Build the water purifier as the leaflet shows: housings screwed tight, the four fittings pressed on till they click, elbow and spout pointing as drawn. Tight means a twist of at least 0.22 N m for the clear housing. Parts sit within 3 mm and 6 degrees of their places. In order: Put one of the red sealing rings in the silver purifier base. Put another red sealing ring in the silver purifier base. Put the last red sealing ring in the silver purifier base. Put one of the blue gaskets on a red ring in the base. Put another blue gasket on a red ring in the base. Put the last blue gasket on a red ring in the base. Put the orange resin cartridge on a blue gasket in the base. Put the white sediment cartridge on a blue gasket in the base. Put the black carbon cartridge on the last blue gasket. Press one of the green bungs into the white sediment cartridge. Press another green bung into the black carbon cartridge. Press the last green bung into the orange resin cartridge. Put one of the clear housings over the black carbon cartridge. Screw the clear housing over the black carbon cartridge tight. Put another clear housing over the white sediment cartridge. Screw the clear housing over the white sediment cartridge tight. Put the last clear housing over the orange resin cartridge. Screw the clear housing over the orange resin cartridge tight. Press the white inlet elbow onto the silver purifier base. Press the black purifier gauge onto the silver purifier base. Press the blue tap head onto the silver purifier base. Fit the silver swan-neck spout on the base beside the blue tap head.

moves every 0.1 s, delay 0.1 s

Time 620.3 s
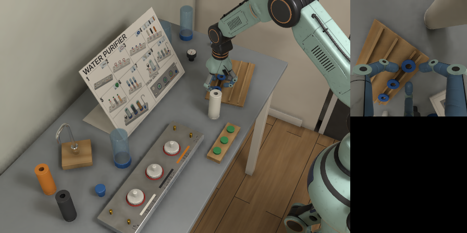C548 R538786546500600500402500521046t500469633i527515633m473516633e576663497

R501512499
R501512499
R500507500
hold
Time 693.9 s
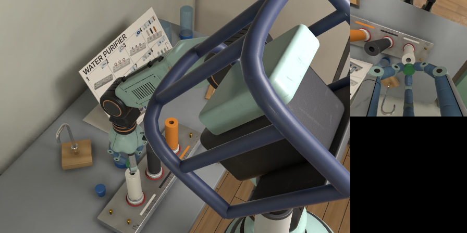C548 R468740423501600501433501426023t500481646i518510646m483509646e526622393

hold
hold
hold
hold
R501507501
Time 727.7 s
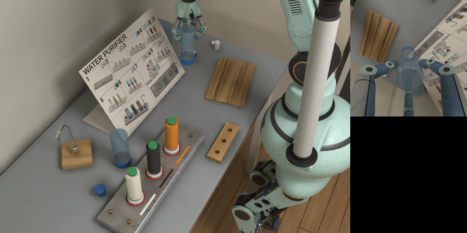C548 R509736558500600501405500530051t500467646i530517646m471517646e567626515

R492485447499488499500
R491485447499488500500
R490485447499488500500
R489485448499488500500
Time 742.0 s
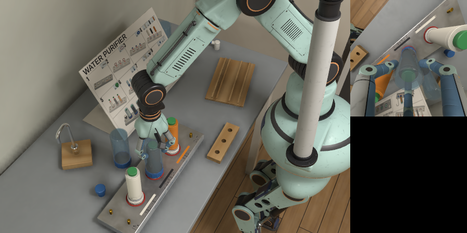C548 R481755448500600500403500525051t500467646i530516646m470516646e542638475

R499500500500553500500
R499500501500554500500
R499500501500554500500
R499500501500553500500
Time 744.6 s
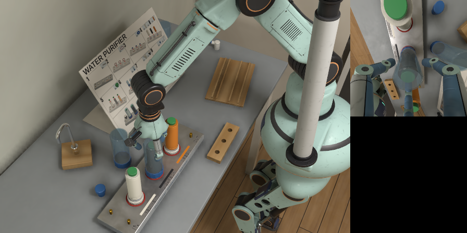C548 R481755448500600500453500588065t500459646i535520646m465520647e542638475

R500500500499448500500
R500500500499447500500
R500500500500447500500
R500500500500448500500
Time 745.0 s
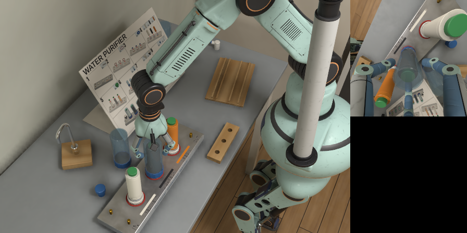C548 R481755448500600500402500518065t500459646i535520646m465520647e542638475

R500500500500447500500
R500500500500447500500
R500500500500447500500
R500500500500447500500
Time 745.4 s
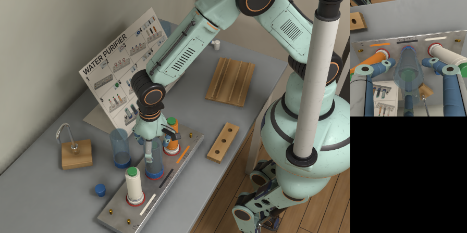C548 R481755448500600500413500450065t500459646i535520646m465520647e542638475

R500500500500448500500
R500500500500448500500
R500500500500447500500
R500500500500447500500
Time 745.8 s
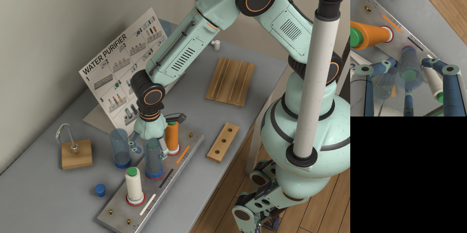C548 R481755448500600500475500403065t500459646i535520646m465520647e542638475

R500500500500448501500
R500500500500448501500
R500500500500447500500
R500500500500447500500
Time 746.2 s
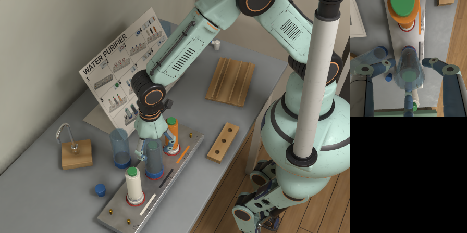C548 R481755448500600500552500415065t500459646i535520646m465520647e542638475

R500500500500448500500
R500500500500447500500
R500500500500451500500
R500500500500470500500
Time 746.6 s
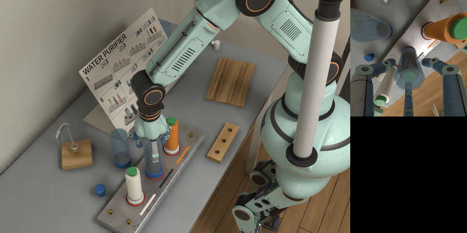C548 R481755448500600500598500478065t500459646i535520646m465520647e542638475

R500500500500490500500
hold
hold
Rt500506500i495497500m505497500
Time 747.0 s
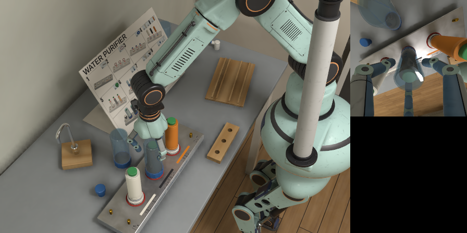C548 R481755448500600500600500506065t500459646i535520646m465520647e542638475

Rt500512500i490494500m510494500
Rt500512500i490494500m511494500
Rt500512500m501499500
Rt500503498i495497498m506497497
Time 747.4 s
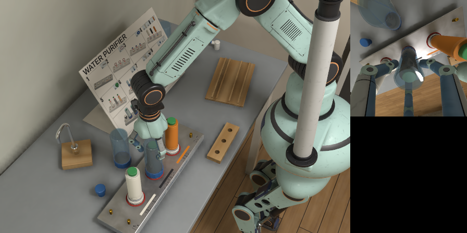C548 R481755448500600500600500505053t500467647i530517647m469518648e542638475

Rt500507497i490494496m512493495
R501501500500504500500t500510496i485491494m517490494
R500500500500522500500i486492495
R500500500500542500500t500511496m515491495
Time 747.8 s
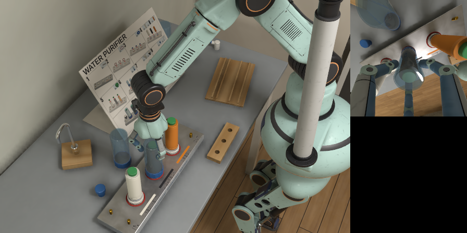C548 R481755448500600500600500498051t500467647i530517646m470518646e542638475

R500500500500551500500
R500500500500553500500
R500500500500553500500
R500500500500554500500
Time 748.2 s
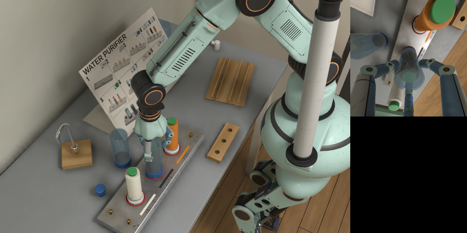C548 R481755448500600500571500430051t500467646i530517646m470518646e542638475

R499500499500553500500
R499500499500553500500
R499500499500553500500i485494495m513490495
R499500500500553500500
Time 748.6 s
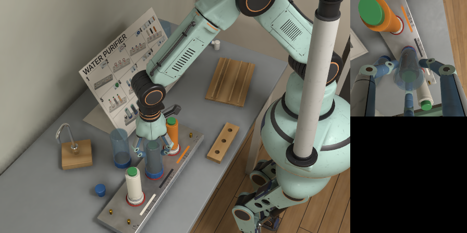C548 R481755448500600500498500400051t500467646i530516646m471518646e542638475

R499500500500553500500
R499500500500553500500
R499500500500553500500
R499500500500554500500
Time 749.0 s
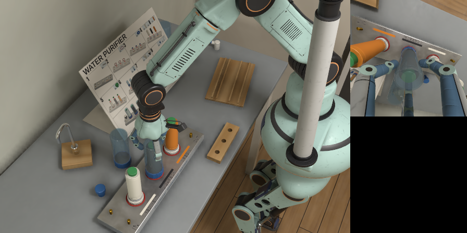C548 R481755448500600500427500431051t500467646i530516646m470517646e542638475

R499500500500554500500
R499500500500553500500i485495496m513491496
R499500500500552500500
R499500500500553500500
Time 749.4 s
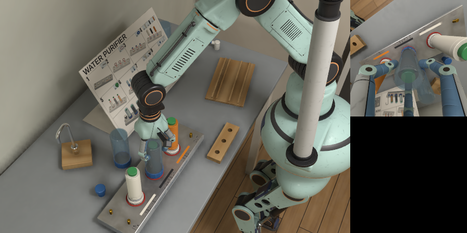C548 R481756448500600500400500506051t500466646i529516646m470517646e542638475

R499500500500553500500
R499500501500554500500
R499500501500553500500
R499500501500553500500
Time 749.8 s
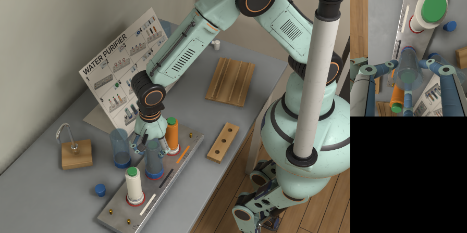C548 R481756448500600500435500576051t500466646i529516646m469516647e542638475

R499500501500553500500
R500500500500553500500
R500500500500553500500
R500500500500553500500
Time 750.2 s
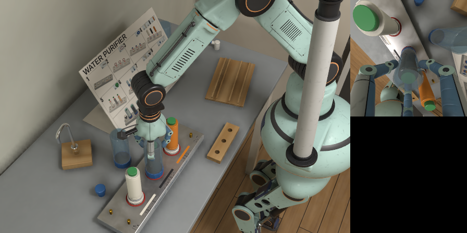C548 R481756448500600500510500600051t500466646i528517646m469516647e542638475

R500500500500554500500
R500500500500549500500m515492495
R500500500500530500500
R500500500500511500500
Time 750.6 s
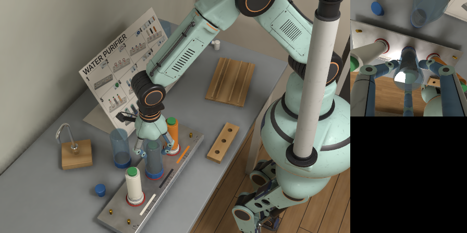C548 R481756448500600500574500567051t500467646i528517646m469517647e542638475

hold
Ri487493495
Rt500508498i490495497m511494497
R500500500500499500500t500503499i497498499m504498499
Rt500499500i501501500m499501500
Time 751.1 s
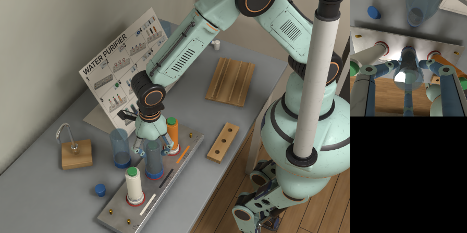C548 R481756448500600500577500564052t500467646i529517646m469517647e542639475

R500500500500498500500t500497500i503502500m497502500
R500500500500494500500t500495500i504502500m496502500
R500500500500476500500t500494500i505503500m496503500
R500500500500457500500t500496500i504502500m498502500
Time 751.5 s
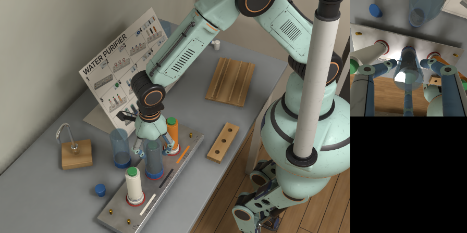C548 R481756448500600500571500571060t500462646i532519647m466519647e542639475

R500500500500449500500i502501500m500501500
R500500500500447500500i501500500
R500500500499447500500
R500500500499448500500
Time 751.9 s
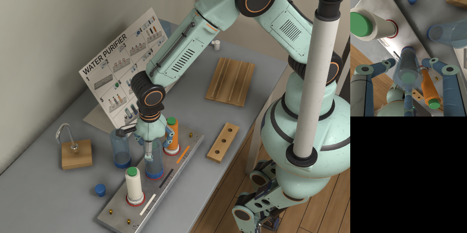C548 R481756448500600500501500600065t500460646i535521647m465520647e542639475

R500500500500447500500
R500500500500447500500
R500500500500447500500
R500500500500448500500
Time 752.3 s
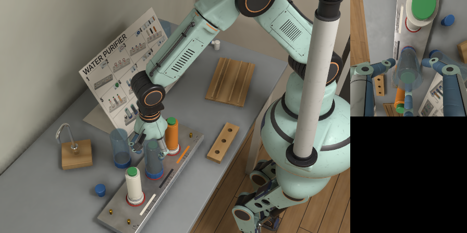C548 R481756448500600500429500571065t500460646i535520647m465520647e542639475

R500500500500447500500
R500500500499447500500
R500500500499447500500
R500500500500447500500
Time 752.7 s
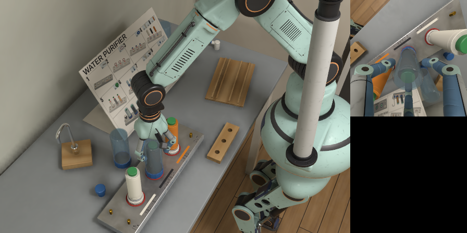C548 R481756448500600500400500498065t500460646i535520647m465520647e542639475

R500500500500448500500
R500500500500448500500
R500500500500447500500
R500500500500447500500
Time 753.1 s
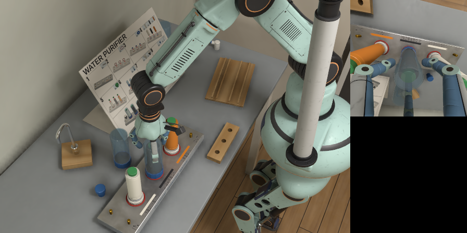C548 R481756448500600500432500427065t500460646i535520647m465520647e542639475

R500500500500448500500
R500500500500447500500
R500500500500447500500
R500500500500447501500
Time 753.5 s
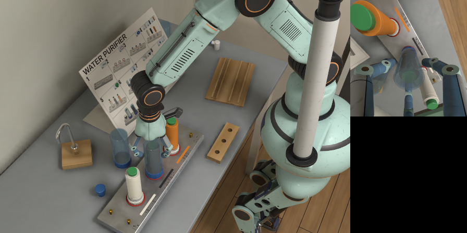C548 R481756448500600500506500400065t500460646i535520647m465520647e542639475

R500500500499448501500
R500500500500447500500
R500500500500447500500
R500500500500447500500
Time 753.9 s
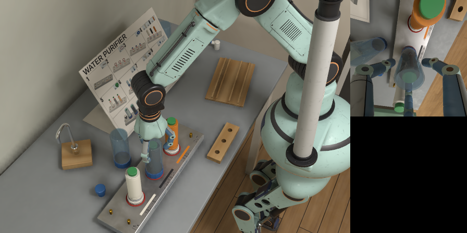C548 R481756448500600500575500434065t500460646i535520647m465520647e542639475

R500500500500447500500
R500500500500451500500
R500500500500469500500
hold
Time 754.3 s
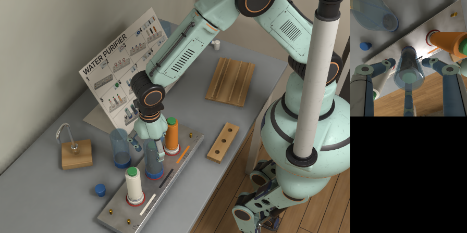C548 R481756448500600500600500502065t500460646i535520647m465520647e542639475

hold
R500500500500500500500
hold
Rt500505500i495497500m506497500
Rt500512500i490494500m511494500
Ri490494500m511494500
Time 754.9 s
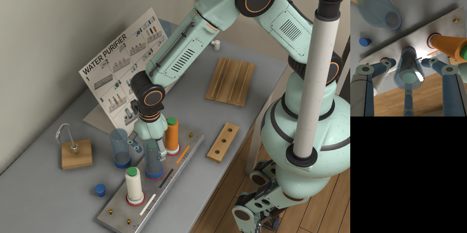C548 R481756448500600500600500506059t500462646i533519647m467519647e542639475

Rt500512500i500499500m501499500
Rt500502499i495497498m506496498
Rt500506497i488493496m512493495
R501501500500504500500t500509496i483490494m517490493
R500501500500522500500m516491494
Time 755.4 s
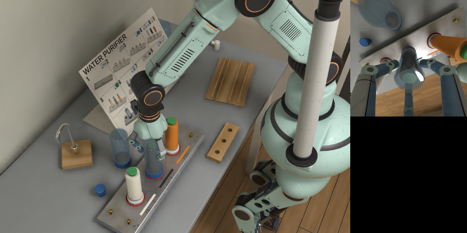C548 R481756448500600500600500506053t500467647i530518647m470518647e542639475

R500500500500541500500t500511497i485492495
R500500500500549500500
R500500500500551500500
R500500500500551500500
